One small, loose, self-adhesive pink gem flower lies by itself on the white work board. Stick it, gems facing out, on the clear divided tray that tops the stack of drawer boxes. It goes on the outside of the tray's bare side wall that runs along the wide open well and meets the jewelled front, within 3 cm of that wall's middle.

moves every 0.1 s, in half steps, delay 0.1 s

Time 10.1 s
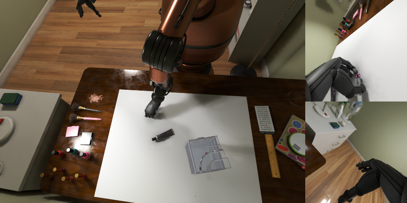C561 R406625444500600501401500512081t513490603i518589604m503590605r489590602e482525463 L479702339507599492570501572007t514476590i515449591m505463562r492466555e497583336

L503498505t500496499i500503499
L501492502m500500497r500500498
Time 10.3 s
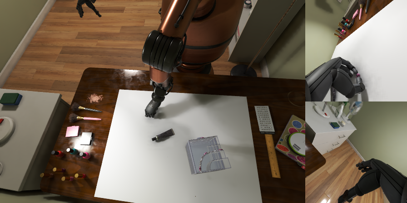C561 R406625444500600501401500512081t513490603i518589604m503590605r489590602e482525463 L479702339508599492570500572005t514474590i515450591m505463560r492466553e497583336

L500488500t500498499r500500498
L499484498m500500497r500500498e506484494
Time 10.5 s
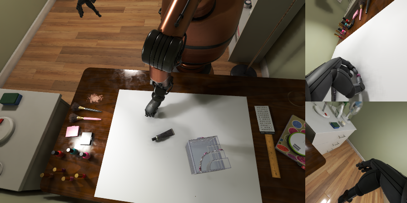C561 R406625444500600501401500512081t513490603i518589604m503590605r489590602e482525463 L479701339508599492570500572004t514474590i515450591m505463558r492466552e497582336

L500482500r500499498
L501482502
